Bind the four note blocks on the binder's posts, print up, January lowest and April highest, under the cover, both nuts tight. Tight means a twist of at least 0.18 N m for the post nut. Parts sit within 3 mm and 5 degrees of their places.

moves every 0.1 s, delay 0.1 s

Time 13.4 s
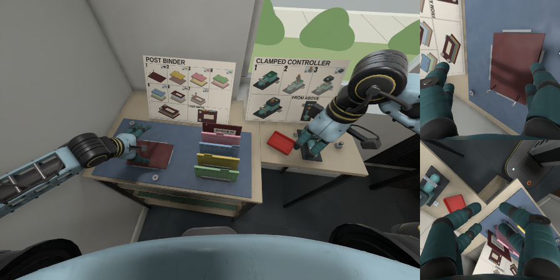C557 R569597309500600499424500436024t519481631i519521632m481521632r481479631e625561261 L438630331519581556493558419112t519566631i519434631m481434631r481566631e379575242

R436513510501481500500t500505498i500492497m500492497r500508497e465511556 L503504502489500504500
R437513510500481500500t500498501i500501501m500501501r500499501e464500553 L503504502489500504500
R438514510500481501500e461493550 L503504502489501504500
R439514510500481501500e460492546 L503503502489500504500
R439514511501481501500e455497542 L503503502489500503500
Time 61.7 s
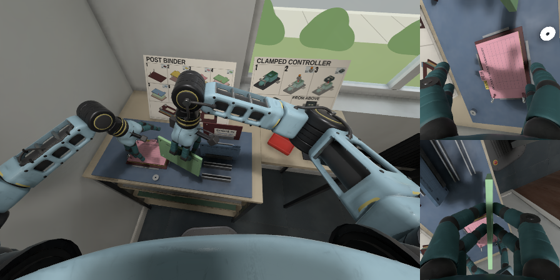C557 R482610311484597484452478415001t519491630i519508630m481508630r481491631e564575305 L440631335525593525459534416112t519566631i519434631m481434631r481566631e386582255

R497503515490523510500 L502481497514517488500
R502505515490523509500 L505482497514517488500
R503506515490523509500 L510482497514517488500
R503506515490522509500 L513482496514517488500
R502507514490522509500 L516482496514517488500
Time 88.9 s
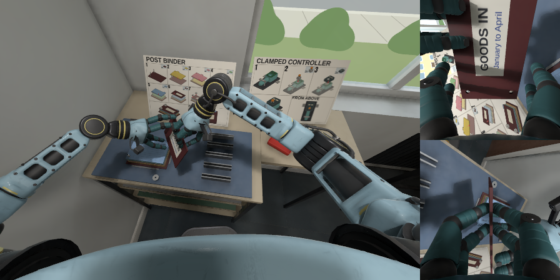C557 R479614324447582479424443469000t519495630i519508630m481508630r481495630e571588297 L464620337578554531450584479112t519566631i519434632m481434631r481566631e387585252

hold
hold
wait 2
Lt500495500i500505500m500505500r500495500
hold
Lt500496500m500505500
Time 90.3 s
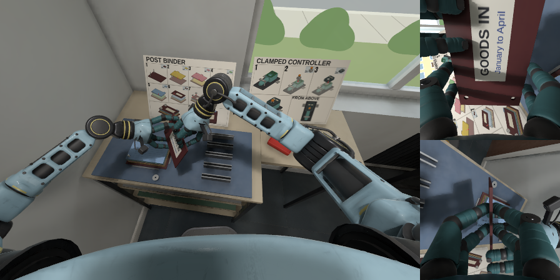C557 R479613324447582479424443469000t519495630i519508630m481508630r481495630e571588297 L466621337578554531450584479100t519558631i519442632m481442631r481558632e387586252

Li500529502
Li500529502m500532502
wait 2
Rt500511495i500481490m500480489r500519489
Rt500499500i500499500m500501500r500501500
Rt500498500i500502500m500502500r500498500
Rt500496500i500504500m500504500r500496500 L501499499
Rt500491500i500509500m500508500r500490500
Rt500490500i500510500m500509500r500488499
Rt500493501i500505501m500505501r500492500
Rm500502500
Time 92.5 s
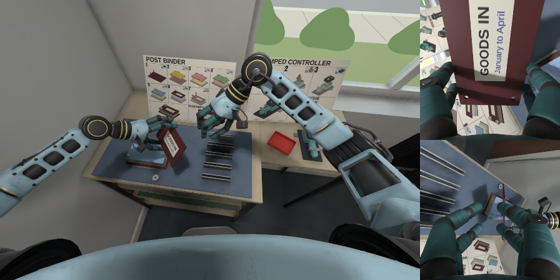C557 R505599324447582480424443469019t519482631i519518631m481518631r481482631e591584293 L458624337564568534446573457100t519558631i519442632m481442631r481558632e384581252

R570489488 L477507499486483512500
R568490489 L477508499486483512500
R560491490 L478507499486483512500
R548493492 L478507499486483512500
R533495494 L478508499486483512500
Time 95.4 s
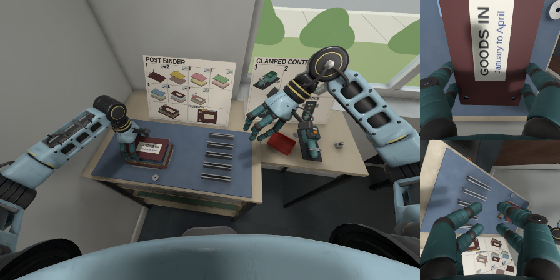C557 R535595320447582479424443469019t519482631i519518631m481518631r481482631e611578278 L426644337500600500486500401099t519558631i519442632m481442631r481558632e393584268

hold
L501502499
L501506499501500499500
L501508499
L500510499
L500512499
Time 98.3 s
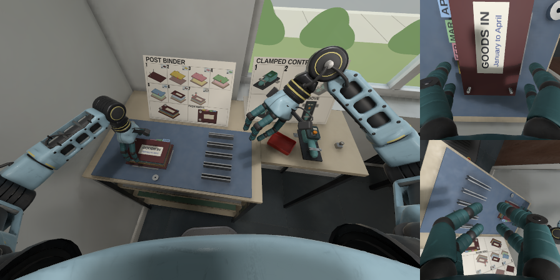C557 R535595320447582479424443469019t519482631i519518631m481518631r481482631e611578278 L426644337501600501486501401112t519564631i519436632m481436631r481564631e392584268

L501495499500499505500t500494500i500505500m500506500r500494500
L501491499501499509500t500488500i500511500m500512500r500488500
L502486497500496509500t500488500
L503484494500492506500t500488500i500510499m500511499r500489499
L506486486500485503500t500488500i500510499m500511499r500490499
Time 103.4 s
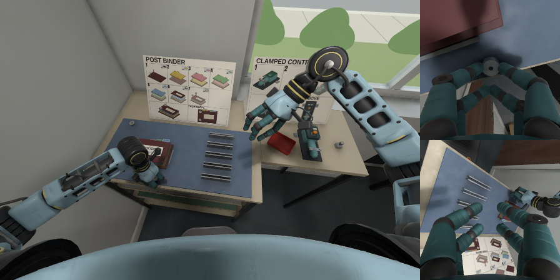C557 R535595320447582479424443469019t519482631i519518631m481518631r481482631e611578278 L444656303496600492590500456018t519518630i519484630m481494627r481506627e393594253

L501454501500483500500t500498500i500504499m500495502r500505502
L496453511500471500500i500503499m500494502r500505502
L490458524500460500500t500498500i500503500r500505502
L481471540500453500500i500502500m500496502r500504502
L474484552500450500500t500498500m500497501r500503501
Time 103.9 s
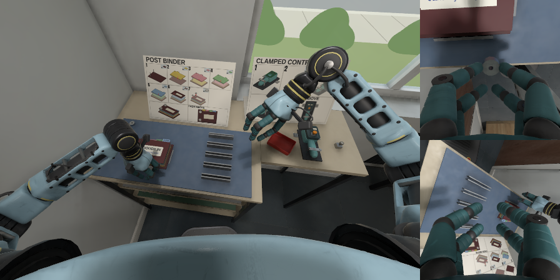C557 R535595320447582479424443469019t519482631i519518631m481518631r481482631e611578279 L442640308499600492599500487021t519520631i519483631m481489629r481511630e391591255

L470493559500449500500t500499499i500502499
L468497563500449500500m500498500r500502500
L468499563500449500500e520501532
L470501561501450501500t500498500i500504499m500501500r500499500e521498534
L476506550501456501500t500495499i500509497m500506498r500495498e519498528
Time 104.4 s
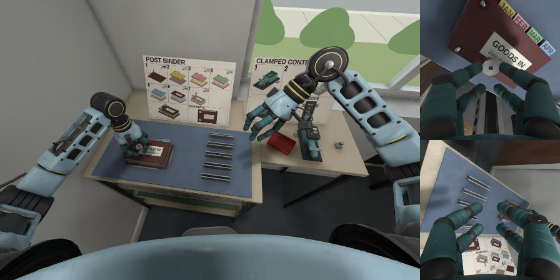C557 R535595320447582479424443469019t519482631i519518631m481518631r481482631e611578278 L430637332505600492584500554022t519520631i519482631m481486630r481514630e398593264

L483509536501465501500t500492497i500513495m500510496r500490496
L490509520501478501500t500493498i500511496m500508497r500492497
Lt500494498i500509497m500502499r500497499
Lt500496499i500507498m500498501r500502501
Lt500497500i500505499m500497502r500503502
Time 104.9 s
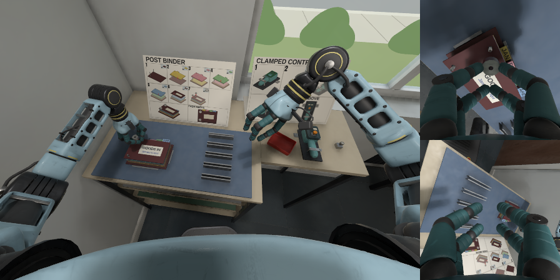C557 R535595319447582479424443469019t519482631i519518631m481518631r481482631e612578278 L425640344507600494558501582020t519519631i519483631m481492628r481507628e403593272

Lm500496502r500504502
Lt500498500i500504499r500504501
L500500499501500500500i500503499m500497501
L499500500m500497501r500503501
L496502501t500499500i500502500m500497501
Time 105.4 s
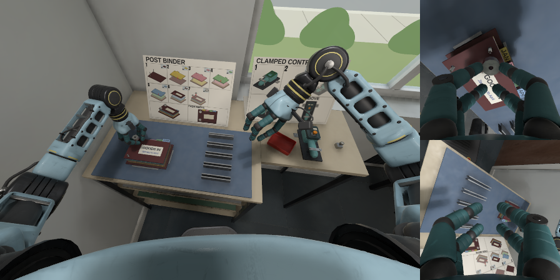C557 R535595319447582479424443469019t519482631i519518631m481518631r481482631e611578278 L425640344507600495558500582021t519520631i519483631m481488630r481512630e403593272

L492504503r500502501
L491507504
L492508504i500502499m500499500
L495509502m500499500r500501500
L498508500
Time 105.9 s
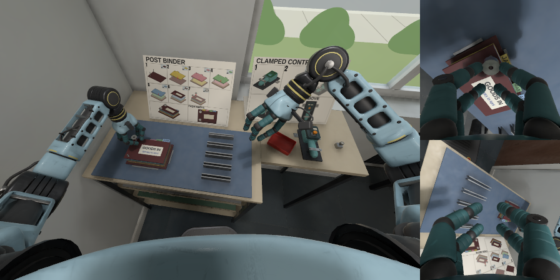C557 R535595319447582479424443469019t519482631i519518631m481518631r481482631e612578278 L422643345507600495558500582022t519520632i519482631m481486631r481514631e404592273

L499508499r500501500
L500507499
L500505499
hold
hold
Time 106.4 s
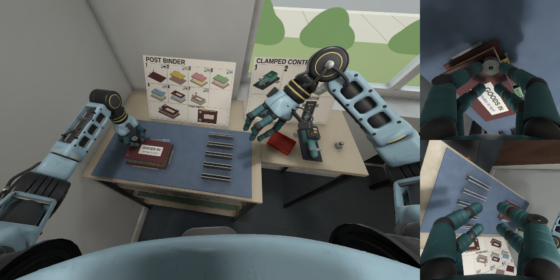C557 R535595319447582479424443469019t519482631i519518631m481518631r481482631e612578278 L422645346507600495558500582022t519520632i519482631m481485631r481514631e404593273

hold
hold
L498500496500524500500t500496499i500507498m500504499r500496499
L495500495500548500500t500491497i500513495m500511496r500489496
L492500494500568500500t500487495i500520492m500517493r500483493
L490499495500576500500t500487495i500521491m500515493r500485493
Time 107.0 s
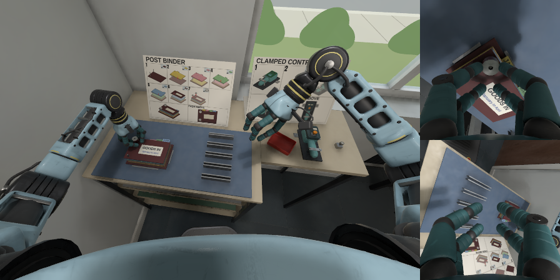C557 R535595319447582479424443469019t519482631i519518631m481518631r481482631e612578278 L421646345505600493579500562019t519518631i519483631m481491629r481509629e403591273

L489499497500578500500i500521491e490485505
L489499500500579500500i500520492m500509496r500491496
L489499502500579500500t500489496i500519492m500508496
L490499504500579500500r500492496
L491499506500579500500
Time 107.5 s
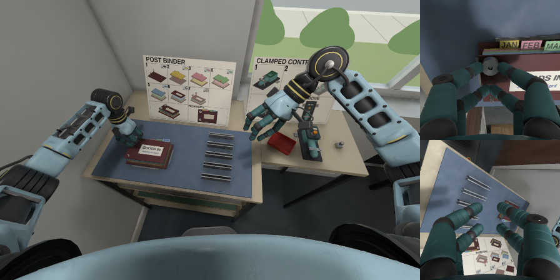C557 R535595319447582479424443469019t519482631i519518631m481518631r481482631e612578278 L417646344497600492596500470019t519518631i519483631m481494628r481506628e400587274

L493499508500579500500i500518493m500507497
L496499509500580500500
L498499510500580500500
L501499510500579500500e496489504
L503499510500579500500
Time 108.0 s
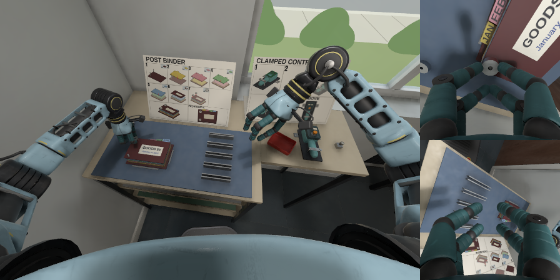C557 R535595319447582479424443469019t519482631i519518631m481518631r481482631e612578278 L414646348492600499518500402019t519518631i519483631m481494628r481506628e398583275

L506499509500579500500
L508499507500579500500t500490497r500493497
L509499506500579500500
L511499504500579500500
L512499501500580500500
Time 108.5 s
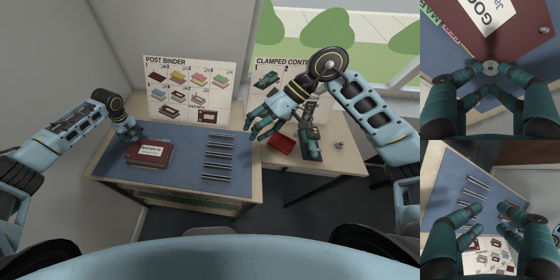C557 R535595319447582479424443469019t519482631i519518631m481518631r481482631e612578278 L416646352495600507421500438019t519518631i519483631m481494628r481506628e396580275

L512499498500580500500i500517494m500506497r500494497
L512499496500580500500i500516494
L511499494500579500500t500490497m500505498
L509499491500579500500i501515494r500495498e498493503
L508499490500579500500t499491497
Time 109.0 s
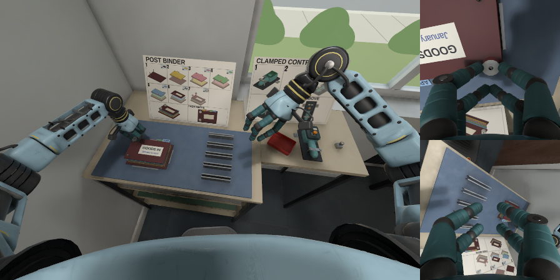C557 R535595319447582479424443469019t519482631i519518631m481518631r481482631e612578278 L421646352504600507414500551019t519519631i519484631m481494628r481506628e395578276

L505499488500579500500i501514495m500504498r500496498
L503499488500575500500
L501499491500555500500t500491497
L500499494500532499500
hold
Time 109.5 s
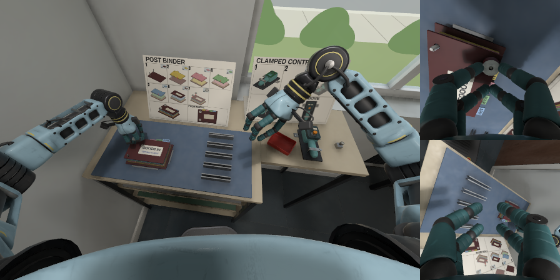C557 R535595319447582479424443469019t519482631i519518631m481518631r481482631e612578278 L423646348508600501489500599019t518519631i519484631m481493628r481506628e394576276

hold
hold
hold
hold
L501499500500492501500t500495499i500507498m500502499r500498499
L501499502500482501500t500499500i500499500m500501500r500501500
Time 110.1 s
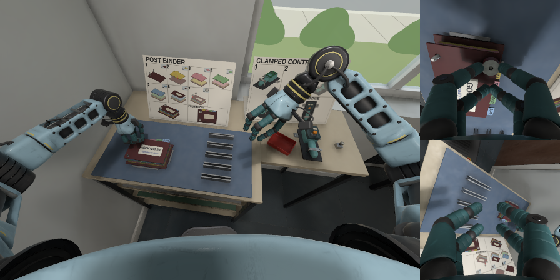C557 R535595319447582479424443469019t519482631i519518631m481518631r481482631e611578278 L423646348509600500500500600019t518519631i519484631m481493628r481506628e394576276

L500499505500463500500t500502500i500498500m500498500r500502500
L498499508500445500500t500504500i500496500m500496500r500504500
L496499509500432500500t500507499i500494499m500489501r500511501
L494499508500427500500i500494500m500487502r500513502e502502501
L492499507500425500500t500501500i500496500m500489502r500511502
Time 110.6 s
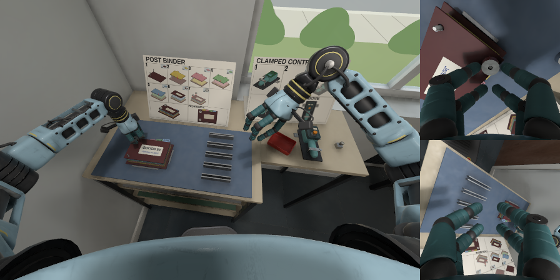C557 R535595319447582479424443469019t519482631i519518631m481518631r481482631e612578278 L422646351506600505434500575032t518526631i519477631m481485629r481516629e395577276

L491500504500424500500t500498500i500499500m500493501r500507501
L489500503500424500500m500496501r500504501
L489500500500424500500m500497501
L489499498501424501500
L490499495501423501500r500501500
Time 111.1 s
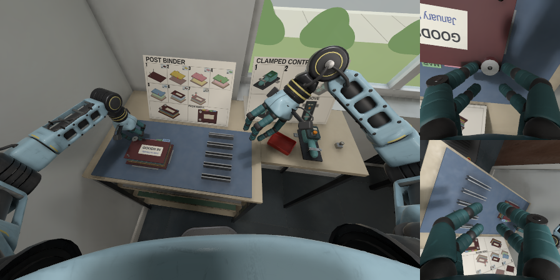C557 R535595319447582479424443469019t519482631i519518631m481518631r481482631e612578278 L417646353499600508402500481032t518524631i519476631m481477631r481523631e396579276

L491499493500423501500
L492499492500424500500r500501500e504504502
L493500490500424500500
L495499489500424500500
L497499488500424500500
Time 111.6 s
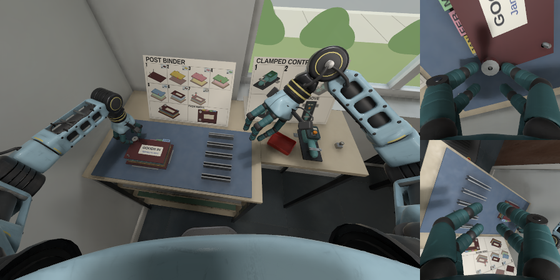C557 R535595319447582479424443469019t519482631i519518631m481518631r481482631e611578278 L414646350493600503458500409032t518524631i519476631m481477631r481523631e396581275

L500499487500424500500
L503500487500424501500
L505500488500424501500
L506500490500424501500e506508500
L508500491500424500500
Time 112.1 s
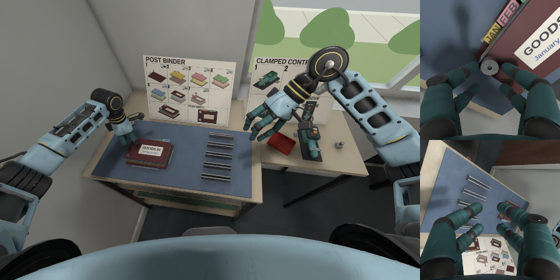C557 R535595319447582479424443469019t519482631i519518631m481518631r481482631e612578278 L415646345494600494566500425032t518524631i519476631m481477631r481523631e398585274

L510499493500424500500
L511499495500423500500
L512499497500423500500
L512500500500424500500
L511500502500424500500e510510500
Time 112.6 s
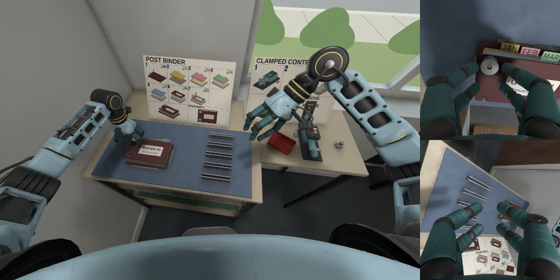C557 R535595319447582479424443469019t519482631i519518631m481518631r481482631e612578278 L419646344502600492598500520032t518524631i519476631m481477631r481523631e401590273

L510500504500428500500
L506499504500447501500
L503500501500470500500
L501499500
L500499499500496500500
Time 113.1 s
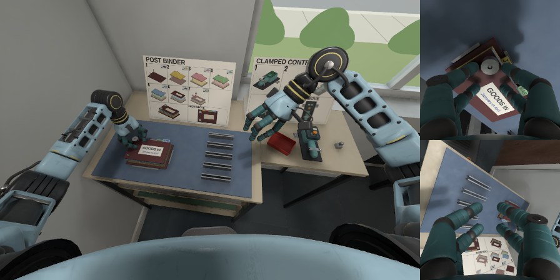C557 R535595319447582479424443469019t519482631i519518631m481518631r481482631e611578278 L422646345507600495564500576032t518524631i519476631m481477631r481523631e404592273

L500499499
hold
hold
L500500499500503500500t500495500i500505500m500505500r500495500
L500500498500505500500
L500500498500507500500t500495500i500505500m500505500
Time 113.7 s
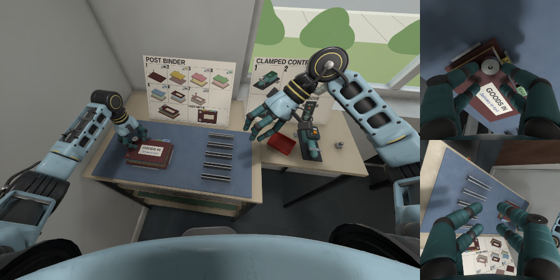C557 R535595319447582479424443469019t519482631i519518631m481518631r481482631e612578278 L422646345507600494564500577030t518523631i519477631m481477631r481523631e404592273

L499499498500509500500t500495500i500505500m500505500r500495500
L498499497500519500500t500499500i500501500m500501500r500499500
L496499496500532500500t500495498i500508497m500508497r500493497
L493499494500550500500t500491496i500516494m500514494r500487495
L491499495500564500500t500488495i500520492m500517492r500483493
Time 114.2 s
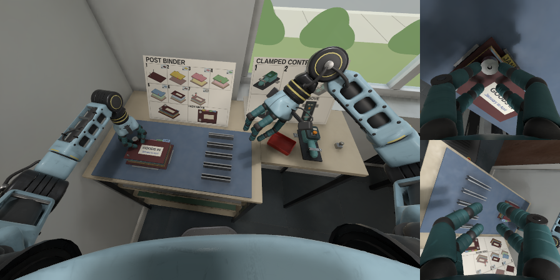C557 R535595319447582479424443469019t519482631i519518631m481518631r481482631e611578278 L421646345505600493578500563021t518518631i519481631m481484631r481517630e403592273

L489499496500573500500m500512495
L488499499500578500500t500487496i500520492m500508497
L488499501500580500500e491486504
L489499504500580499500e491486504
L490499506500580499500
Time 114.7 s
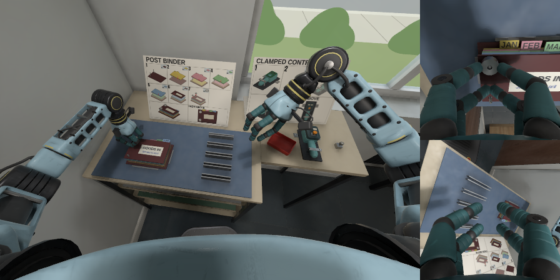C557 R535595319447582479424443469019t519482631i519518631m481518631r481482631e612578278 L417646344496600492592500461019t518517631i519482631m481495627r481507627e399586274

L492499508500580500500
L495499509500580500500
L497499510500580500500
L500499511500580500500
L503499511500581500500
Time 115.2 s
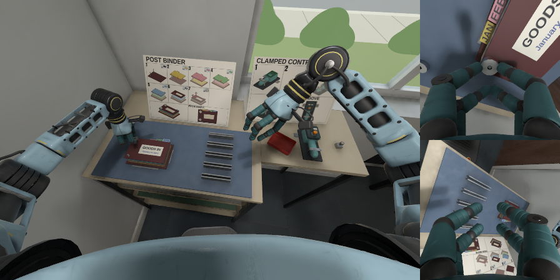C557 R535595319447582479424443469019t519482631i519518631m481518631r481482631e612578278 L414646347492600498518500402019t518517631i519482631m481495627r481507627e397583275

L505498510500581500500
L508499509500581500500e498491504
L510499507500580500500e497490502
L511499504500580500500
L512499502500580500500
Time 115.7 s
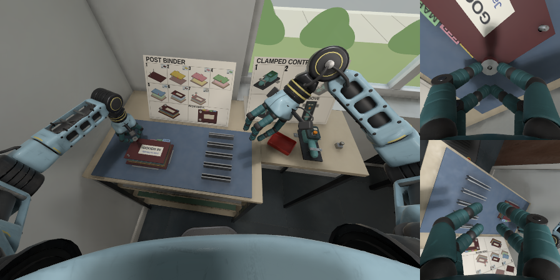C557 R535595319447582479424443469019t519482631i519518631m481518631r481482631e612578278 L416646352495600506420500440019t518517631i519482631m481495627r481507627e396580276

L513499499500580500500
L513499496500580500500
L512499494500580500500
L511499492500581500500
L509499489500581500500
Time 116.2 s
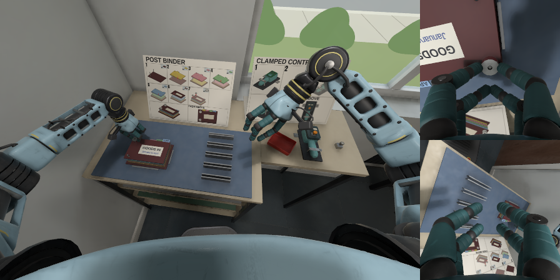C557 R535595319447582479424443469019t519482631i519518631m481518631r481482631e612578278 L421646352504600507416500554019t518517631i519482631m481495627r481507627e395578276

L506499488500581499500
L504499487500576499500
L502499490500555500500
L501499493500532500500
hold
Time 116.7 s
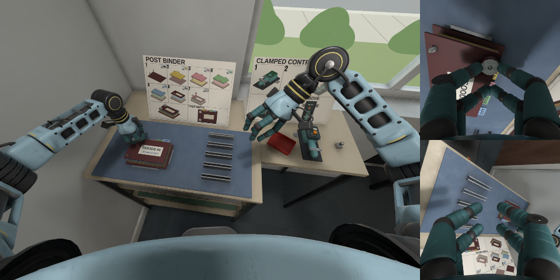C557 R535595319447582479424443469019t519482631i519518631m481518631r481482631e612578278 L423646348508600500498500600019t518517631i519483631m481495627r481507627e395577276

L500499498
hold
hold
hold
L500499500500492500500t500494498i500510497m500503499r500496499
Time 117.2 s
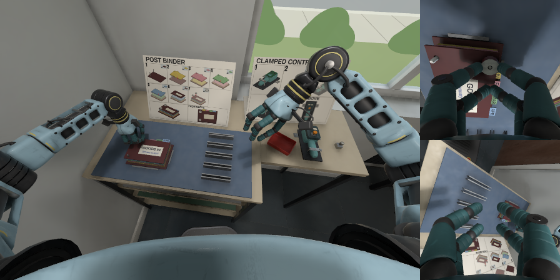C557 R535595319447582479424443469019t519482631i519518631m481518631r481482631e612578278 L423646348508600500505500600019t518517631i519483631m481495627r481507627e395577276

L500499501500481500500t500501500i500501500m500501500r500501500e501498502
L499499504500462500500t500502500i500498500m500498500r500502500
L498499507500445500500t500504500i500496500m500496500r500504500
L496499508500432500500t500505500i500494500m500489502r500508502
L494499508500427500500t500505500m500487503r500511503
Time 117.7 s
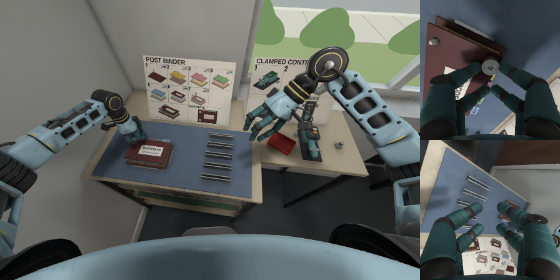C557 R535595319447582479424443469019t519482631i519518631m481518631r481482631e612578278 L422646350507600504454500589027t518522631i519479631m481490628r481511628e395577276

L492499507500425500500t500502500i500498500m500488503r500511503
L491499505500424500500m500492502r500508502
L490500503500424500500m500495501r500505501
L489499501500424500500m500497501e502503501
L489500498500424500500e502503501
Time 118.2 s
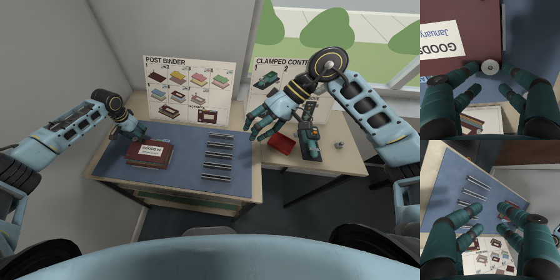C557 R535595319447582479424443469019t519482631i519518631m481518631r481482631e612578278 L419646353501600508400500506032t518524631i519476631m481478631r481522631e396579276

L489499496500423501500r500501500e502503501
L490499494500423501500m500499500e503504500
L492499492500423500500
L493499490501424500500
L495500489501424500500
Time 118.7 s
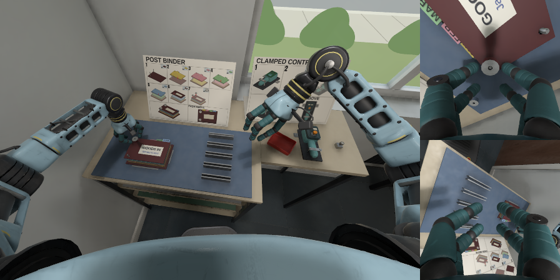C557 R535595319447582479424443469019t519482631i519518631m481518631r481482631e612578278 L415646351494600505437500422032t518524631i519476631m481477631r481523631e396580276

L497500487500424500500
L499500488500424500500
L502500488500424500500
L505499488500424500500e505507501
L506499489499424500500
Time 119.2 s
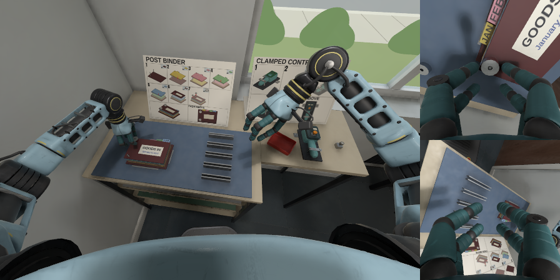C557 R535595319447582479424443469019t519482631i519518631m481518631r481482631e612578278 L414646347493600497536500407032t518524631i519476631m481477631r481523631e397583275

L508499491499424500500
L510500492499424500500
L511500495500424501500
L512500497500423501500
L512499500500423501500
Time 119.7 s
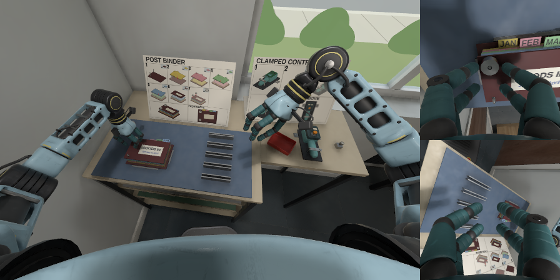C557 R535595319447582479424443469019t519482631i519518631m481518631r481482631e612578278 L418646344499600492599500485032t518524631i519476631m481476631r481523631e400587274

L511499502500423500500e509510499
L510499503500428500500
L506499503500447500500
hold
hold
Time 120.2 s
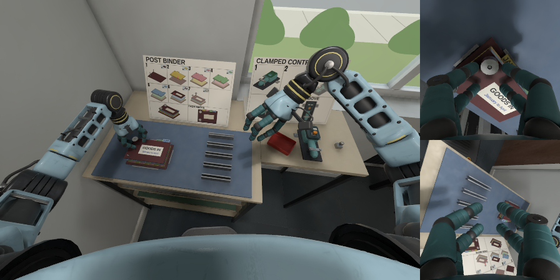C557 R535595319447582479424443469019t519482631i519518631m481518631r481482631e612578278 L422646345506600494569500573032t518524631i519476631m481476631r481523631e403592273

hold
L500500499500499500500
hold
hold
L500499498500503500500t500495500i500505500m500505500r500496500
L500499498500505500500
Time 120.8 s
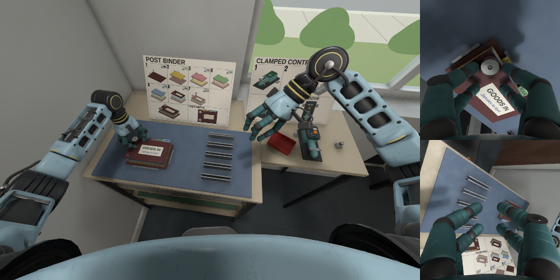C557 R535595319447582479424443469019t519482631i519518631m481518631r481482631e612578278 L422646345506600494566500575032t518524631i519477631m481477631r481523631e403592273

L499499497500507500500t500495500i500505500m500505500r500496500
L499499497500509500500t500495500i500505500m500505500r500496500
L498499497500519500500t500499500m500504500r500496500
L496499496500532500500t500497499i500504498m500503499r500497499
L493500495500549500500t500492497i500512496m500509497r500491497
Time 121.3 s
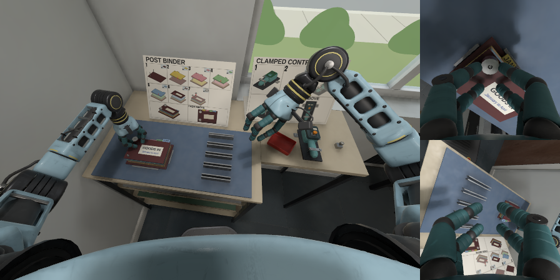C557 R535595319447582479424443469019t519482631i519518631m481518631r481482631e611578278 L421646344505600493580500560022t518519631i519481632m481484631r481517631e403591273

L491500496500563500500t500487495i500519492m500516493r500485494
L489499497500573500500t500487495i500520492m500516493r500485494
L488499499500578500500t500486495i500521491r500489495
L488499502500579499500e491486504
L489499504500580499500
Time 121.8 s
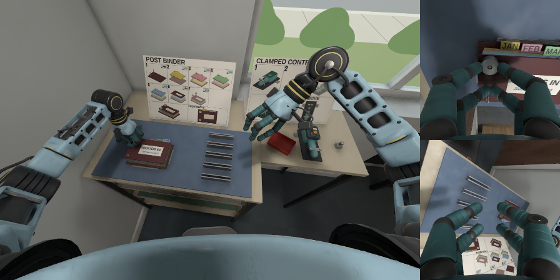C557 R535595319447582479424443469019t519482631i519518631m481518631r481482631e612578278 L417646344498600492598500480019t518517631i519482631m481495627r481507627e400588274

L491499506500580500500
L493499508500580500500
L495499510500580500500
L498499511500580500500
L500499511500580500500
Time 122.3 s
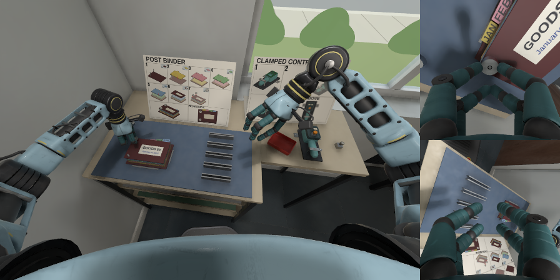C557 R535594319447582479424443469019t519482631i519518631m481518631r481482631e612578278 L414646348492600499516500401019t518517631i519483631m481495627r481507627e397583275

L503499510500580500500
L506499510500580500500e497490504
L508499508500580500500
L510499506500580500500
L511499504500580500500
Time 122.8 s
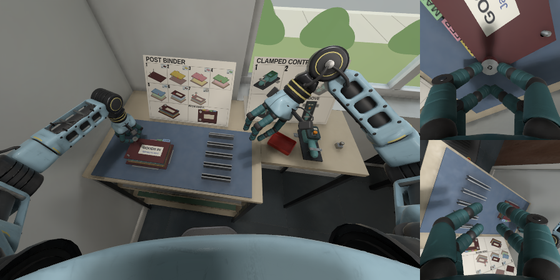C557 R535595319447582479424443469019t519482631i519518631m481518631r481482631e612578278 L416646352495600507419500441019t518517631i519482631m481495627r481507627e396579275

L512499502500580500500
L513499499500580500500
L513499496500580500500
L512499493500580500500
L510499491500580500500
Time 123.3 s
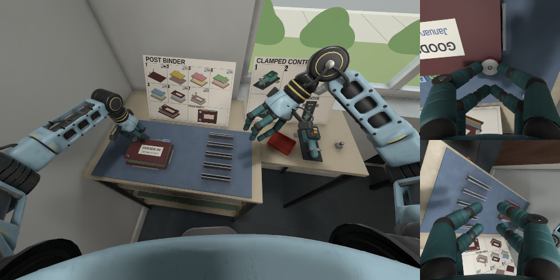C557 R535595319447582479424443469019t519482631i519518631m481518631r481482631e612578278 L420646352503600508407500535019t518517631i519483631m481495627r481507627e395578276

L508499490500579500500
L506499488500579500500e500493504
L504499487500576500500
L502499490500556500500
hold
